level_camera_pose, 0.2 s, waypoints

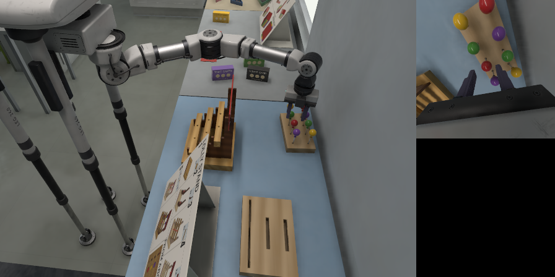R 329 734 836, 0 100 0, 95 0 -30, 44. Base. Camera 856, -1 71 70, 100 1 0
R582684459500600500595500470044 B500500500

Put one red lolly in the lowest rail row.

R582693459499600500595501470044
